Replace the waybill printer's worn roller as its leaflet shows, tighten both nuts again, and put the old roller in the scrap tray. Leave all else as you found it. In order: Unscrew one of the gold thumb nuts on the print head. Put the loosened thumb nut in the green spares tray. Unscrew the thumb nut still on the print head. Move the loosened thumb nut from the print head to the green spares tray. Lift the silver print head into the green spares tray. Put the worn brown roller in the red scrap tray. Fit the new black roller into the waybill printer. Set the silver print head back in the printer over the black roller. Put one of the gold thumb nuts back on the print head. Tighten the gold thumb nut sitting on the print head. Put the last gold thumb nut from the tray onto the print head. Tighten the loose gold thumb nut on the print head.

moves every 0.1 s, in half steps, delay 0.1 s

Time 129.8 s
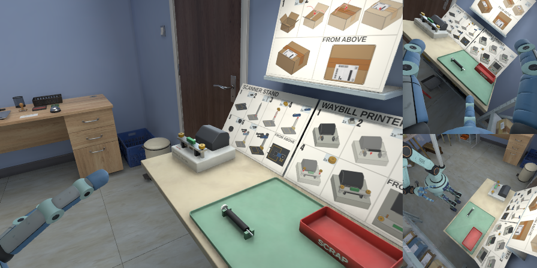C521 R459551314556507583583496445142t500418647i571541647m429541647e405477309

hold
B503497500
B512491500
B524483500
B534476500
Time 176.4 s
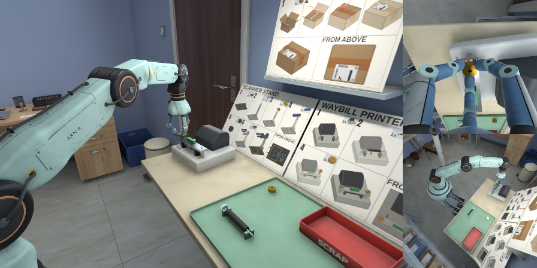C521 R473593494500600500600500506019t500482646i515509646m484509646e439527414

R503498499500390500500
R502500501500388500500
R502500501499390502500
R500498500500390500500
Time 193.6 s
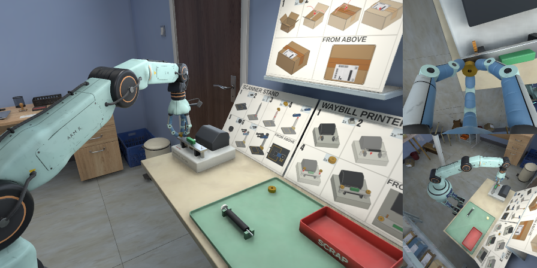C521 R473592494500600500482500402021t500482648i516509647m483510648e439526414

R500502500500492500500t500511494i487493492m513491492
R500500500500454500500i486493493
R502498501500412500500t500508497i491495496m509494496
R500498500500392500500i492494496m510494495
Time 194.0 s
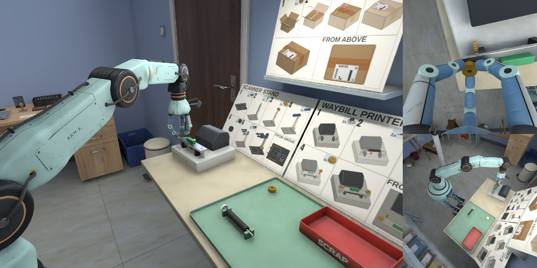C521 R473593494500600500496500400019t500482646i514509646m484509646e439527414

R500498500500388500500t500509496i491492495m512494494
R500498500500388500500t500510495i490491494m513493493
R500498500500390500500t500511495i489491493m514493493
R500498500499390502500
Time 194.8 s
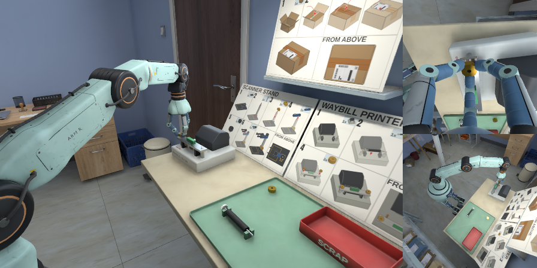C521 R473592494500600500600500505019t500482646i514509646m484509646e439527414

R501498498499388502500
R501498498500388500500
R501498498500388500500
R501498498499390502500
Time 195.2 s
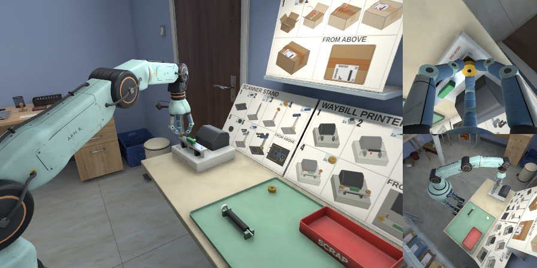C521 R473592494500600500563500578019t500482646i515509646m485509646e439527414

R501498498499390502500
R501498498500390500500
R501498498500390500500
R501498498500390500500i488491493m511491493
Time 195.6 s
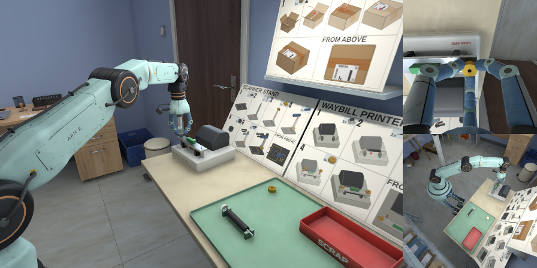C521 R473592494500600500484500599019t500482646i515509646m485510646e439527414

R503498499500390500500
R503498499500388500500
R503498499499390502500
R502498501500388500500
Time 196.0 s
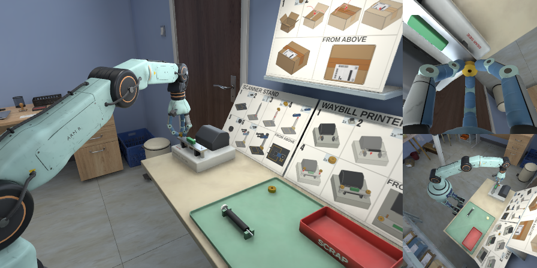C521 R473592494500600500417500555019t500482646i515509646m485509646e439526414

R502498501500388500500
R503498499500388500500
R502498501500390500500t500508496i492492495m509494495
R502498501500390500500t500503499i497497499m503498499
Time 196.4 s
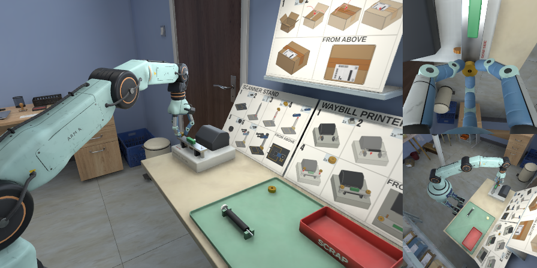C521 R473592494500600500403500475019t500482646i515509646m484509646e439527414

R502498501500406500500t500499500i501500500m499500500
R500498500500482500500t500496500i503501500m498501500
R500500500500564500500t500496500i504501500m497501500
R500500500500602500500t500497500
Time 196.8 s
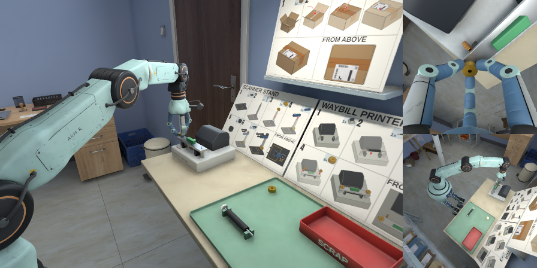C521 R473592494500600500430500429023t500481646i516511647m482511647e439527414

R500502500501610498500i502501500
R500500500501610498500t500499500
R500500500500612500500t500499500i501500500
R500500500500612500500
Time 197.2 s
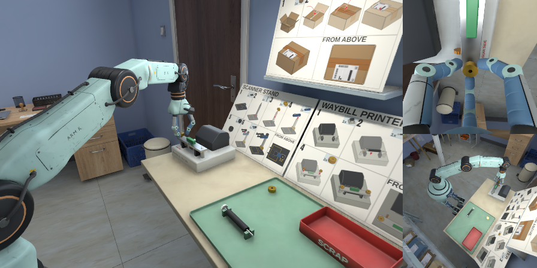C521 R473592494500600500400500500028t500478646i519511647m480511647e439526414

R500500500500610500500t500499500i501500500
R500500500500610500500
R500500500500610500500
R500500500500610500500
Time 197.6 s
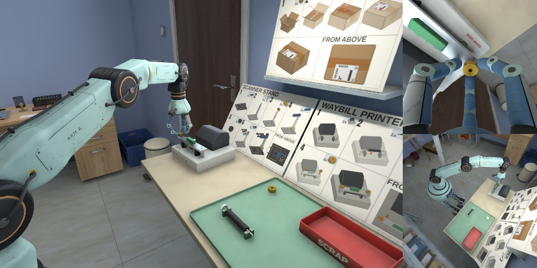C521 R473592494500600500434500575030t500477646i520511647m480511647e439527414

R500500500500610500500
R500500500500610500500
R500500500498610499500
R500500500499612497500
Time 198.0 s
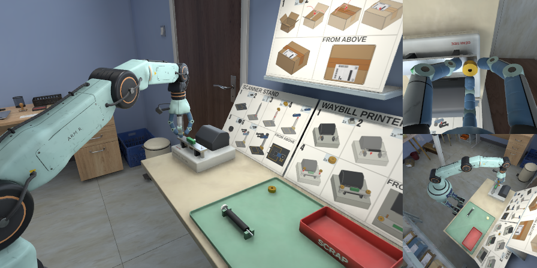C521 R473592494500600500510500600030t500477646i520511647m480511647e439527414

R500502500501612498500t500505500i496498500m505497500
R500500500503612499500
R500500500500602500500t500505500i496498500m505497500
R500498500500562500500t500501500i496497500m505497500
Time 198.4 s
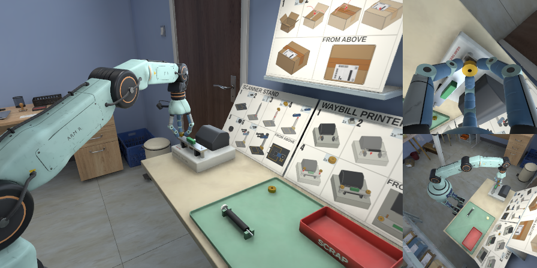C521 R473592494500600500581500558024t500480647i518510647m483510647e439527414

R500500500500522500500i499499499m502499499
R500500500t500506498i494497497m507496496
Rt500510496i488495494m511493493
R500500500500492500500t500512495i485493493m514491492
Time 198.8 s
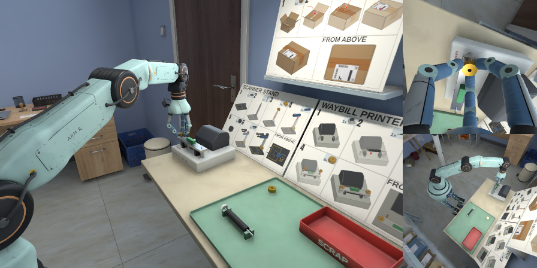C521 R473592494500600500594500533022t500480647i517509647m485509647e439527414

R500500500500454500500
R500498500500412500500t500511495
R500498500500394500500i487494493
R500498500499388502500
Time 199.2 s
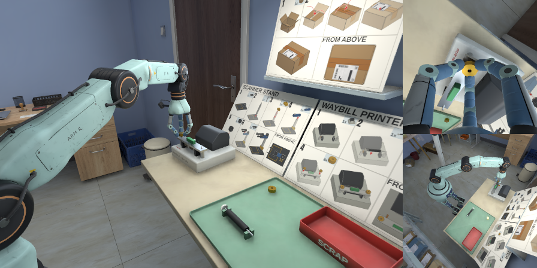C521 R473592494500600500578500563019t500481647i515509646m485508647e439527414

R500498500499388502500
R501500498500388500500
R501498498500390500500
R500498500499388502500
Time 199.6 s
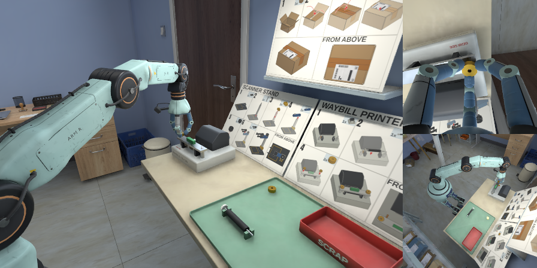C521 R473592494500600500506500600019t500481647i515509646m485508647e439527414

R502498501499390502500i488492493
R501498498500390500500
R500500500500390500500
R500498500499390502500
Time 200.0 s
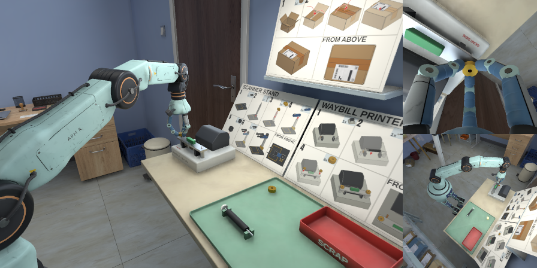C521 R473592494500600500429500571019t500482646i515510646m485508647e439527414

R500498500499388502500
R500500500500390500500
R500498500502388501500
R500500500499388502500
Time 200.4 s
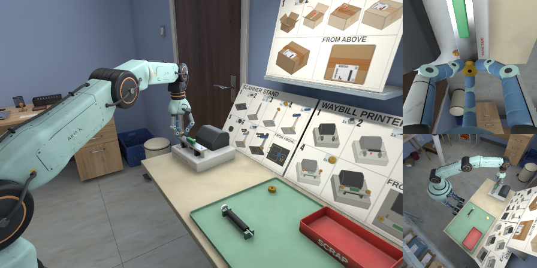C521 R473592494500600500400500496019t500482646i515509646m485509647e439527414

R501500498500392500500
R500500500500396500500
R500498500500436500500
R502502501500478500500
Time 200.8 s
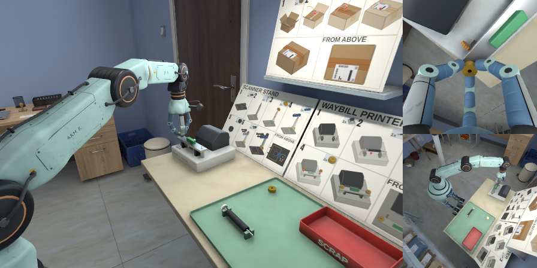C521 R473592494500600500435500424019t500482646i515509646m485509647e439527414

hold
hold
R500498500
R500496500
R500492500
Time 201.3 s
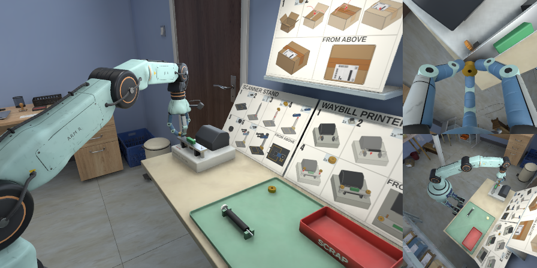C521 R473592494500600500443500418019t500482646i515509646m485509647e439527414

R500490500
R500490500
R500494500
hold
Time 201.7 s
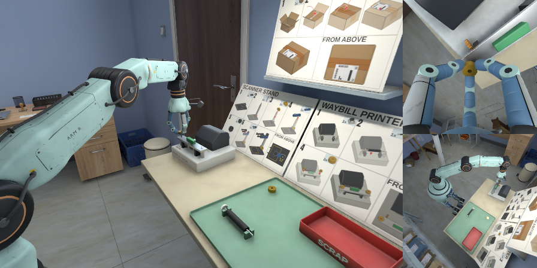C521 R473590494500600500443500418019t500482646i515509646m485509647e439527414

hold
R501496498i488494494m514491492
R502490497500502500500
R511484486499510502500
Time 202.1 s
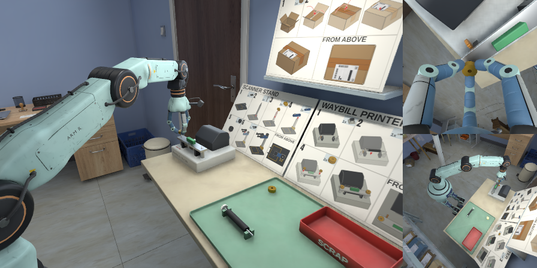C521 R473589494500600500442500418019t500482646i515509646m485509647e439526414

R522482474497520501500
R535480453497534501500
R547480438496546502500
R561484420496560502500
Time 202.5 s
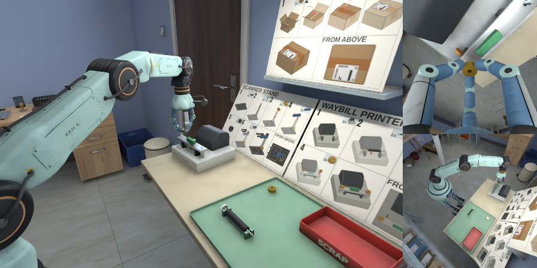C521 R479585486499600499427498431019t500482646i515509646m485509647e441521410

R569492411497568501500
R572498406497572501500
R571504405496572500500
R570512410497572498500
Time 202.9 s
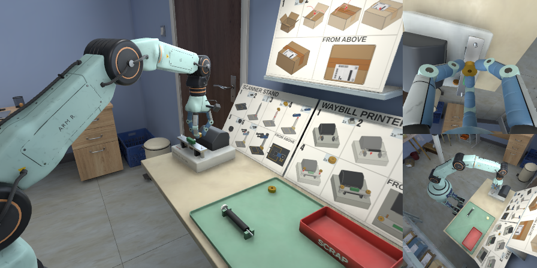C521 R494584467497600498403496476019t500482646i515509646m485508647e448509399

R570518410497572498500
R568526410497572498500
R568532410497572498500
R568536410499572497500
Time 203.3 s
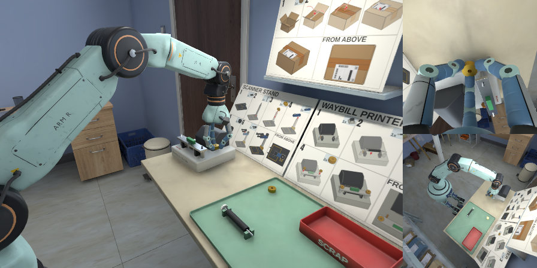C521 R509589447496600498405497531019t500482646i515509646m485508647e454504389

R569538411499572497500
R568538413498572496500
R566540412498572496500
R562540419499566494500i488495495
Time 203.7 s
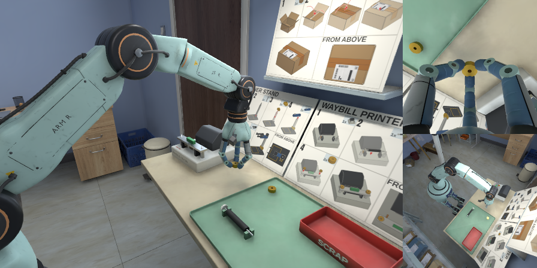C521 R525597428497600499435499576019t500482646i515509646m485508647e461504381

R555542426500560496500
R544544443500548496500
R532542459499534497500
R518540476499520497500
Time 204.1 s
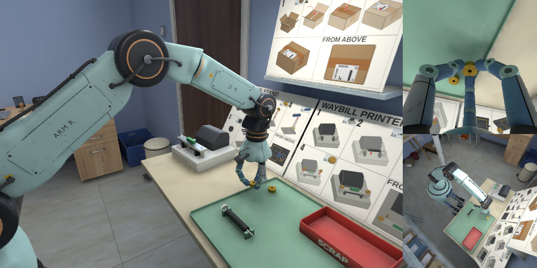C521 R536607414499600500471500596019t500482646i515509646m485508647e467506375

R508534488
R502524497500502500500
R501516498
hold
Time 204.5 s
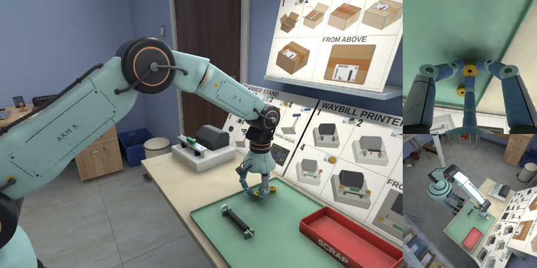C521 R538613411499600500478500597019t500482646i515509646m485508647e470510375

R500502500
hold
hold
R500498500t500508496i491496496m511493494
Rt500503499i497498499m504498498
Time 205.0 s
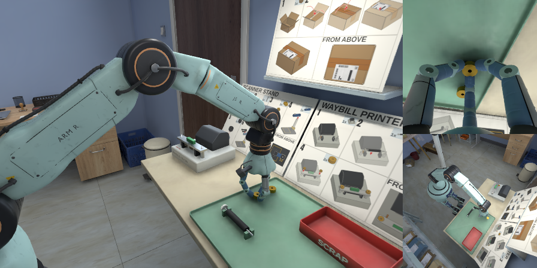C521 R538614411499600500478500597019t500482646i515509646m485509647e471510375

R500496500t500499500i501501500m499500500
Rt500497500i503502500m497501500
R500492500t500495500i504502500m496502500
R499486502t500494500i505503500m494504500
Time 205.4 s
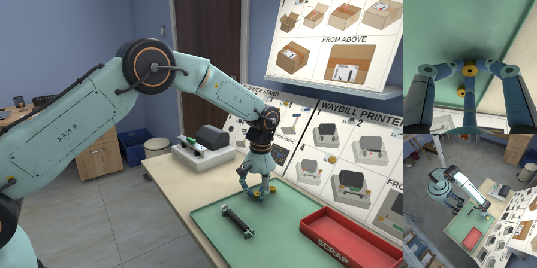C521 R538613411499600500477500597024t500479647i517511647m483510647e470510375

R497476505500502500500t500496500i504502500m496503500
R493470510500506500500i502501500
R484462521500512500500
R473456535500518500500
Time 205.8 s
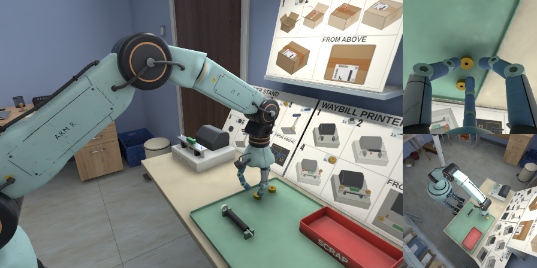C521 R537608413500600500481500598034t500475647i521513647m478513647e469508374

R460456550499524502500
R453460562499530502500
R447462571499534502500
R444464571499534502500
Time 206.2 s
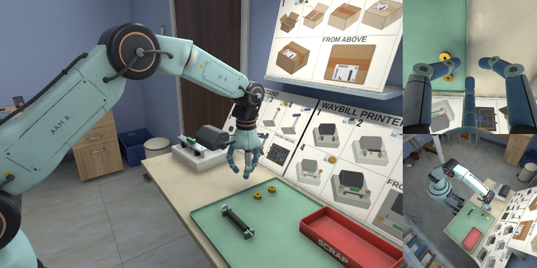C521 R528598424499600500500500600034t500475647i521513647m478513647e463503377

R443466573499534502500
R442468575500536500500
R442472575500536500500
R442472575500536500500
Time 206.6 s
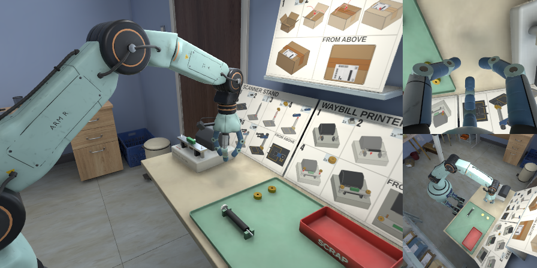C521 R515591440499600499527501596034t500475647i521513647m478513647e456501383

R443476573500536500500
R443480573500536500500
R445488574500538500500
R445492574500538500500
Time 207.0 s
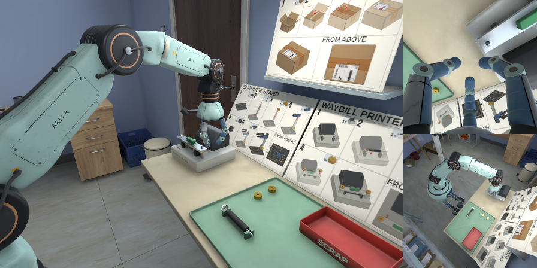C521 R502586457499600499552501585034t500475647i521513647m478513647e451502390

R444496571501536498500
R446498570501536498500
R454498561501532498500
R462500552501526498500
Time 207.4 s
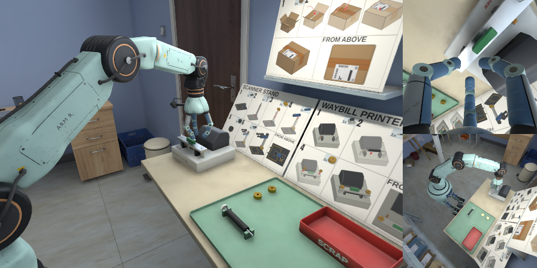C521 R490585472500600499574501568034t500475647i521513647m478513647e446507398

R473500535503518499500
R484500521503512499500
R492500509
hold
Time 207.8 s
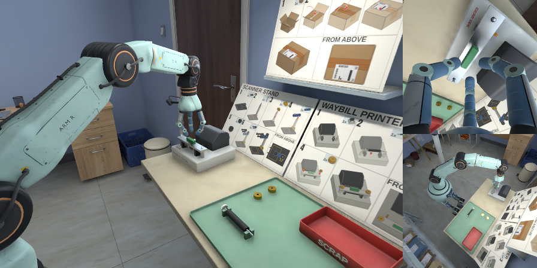C521 R485585479500600500582500558034t500475647i521513647m478513647e444511402

hold
hold
R502506501
R502514501
R500520500500502500500
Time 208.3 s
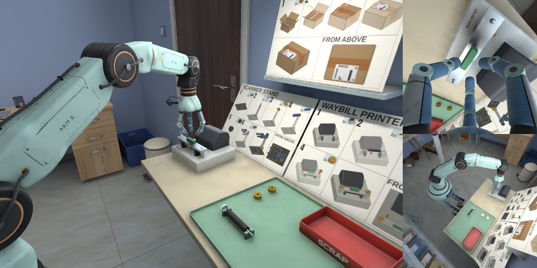C521 R485586479500600500582500558034t500475647i521513647m478513647e444511403

R500524500
R500524500
R500524500
R500518500
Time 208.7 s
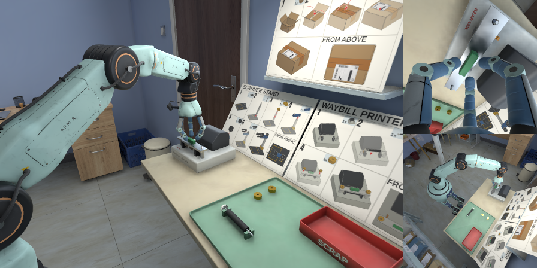C521 R485591479500600500582500557034t500475647i521513647m478513647e444512403

R500512500t500505500i496497500m505497500
R500506500
Rt500505500i496497500m505497500
Rt500505500i495497500m505497500
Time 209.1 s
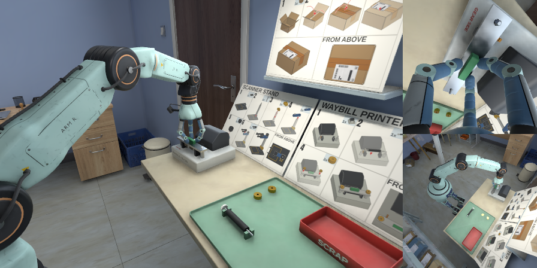C521 R485593479500600500582500557028t500478647i519511647m481511647e444513404

Rt500505500i495497500m505497500
Rt500505500i495497500m506497500
Rt500500499i495497499m501499499
R500502500t500499499i494496499
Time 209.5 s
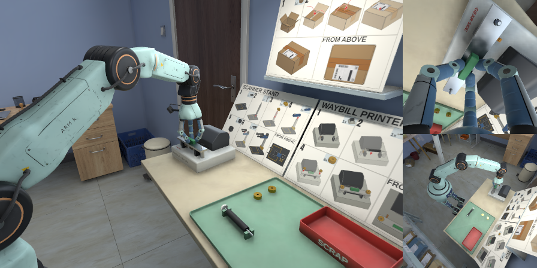C521 R485593479500600500582500557018t500482647i515509648m486509648e444513404

Ri494496499
hold
R498500499i495495499
Ri494495499
hold
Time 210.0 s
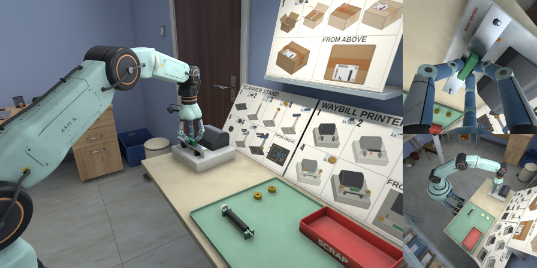C521 R485593479500600500582500557017t500480647i510508648m486509647e444513404

Ri497496498m501499500
Rt500506497i491492493m508495496
Rt500511495i485488489m514491492
Rt500514494i482486487m516490490
Rt500514494i486487490m511491493
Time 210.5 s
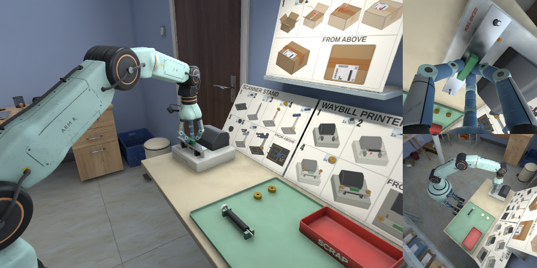C521 R485593479500600500582500557009t500482646i504507646m491507644e444513404

Ri488487490m509492494
Rm509491494
R498496499i489486490
R498490499
R498482499
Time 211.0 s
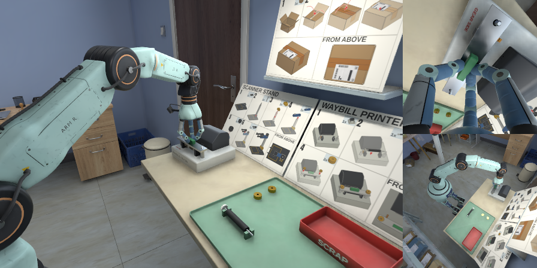C521 R485593479500600500582500557008t500482646i504507646m492507644e444513404

R498474499t500515493i490486491m508491494
R501468498499502502500
R502464494
R510468480t500513494i486488489m511492492
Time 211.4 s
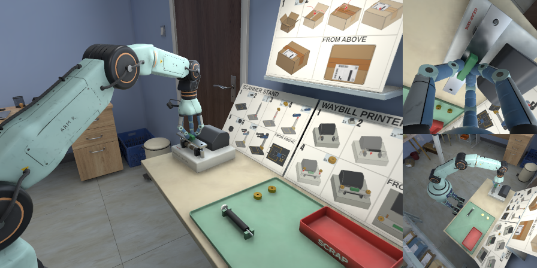C521 R485588479500600500583500556008t500482646i504506646m491506644e444512403

R520474465499498502500
R531482444
R541488426499500502500
R546494413499500502500
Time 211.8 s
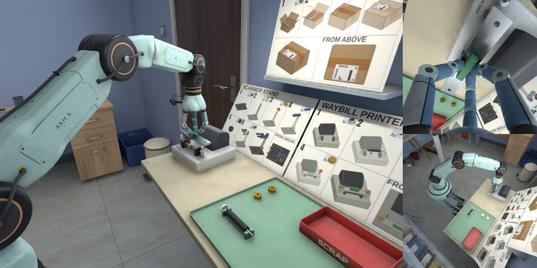C521 R490583469499600499582501557008t500481646i503506645m492506644e445507398

R550498408499500502500
R551502407
R552506405499502502500
R551510407
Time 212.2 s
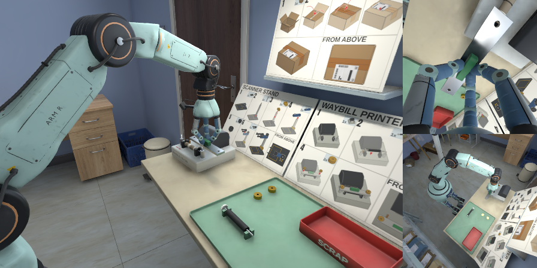C521 R501583449498600499582502557008t500481646i503506645m492506644e448498387

R553516408500504500500
R550522408
R549524410498504499500
R549528410498506499500
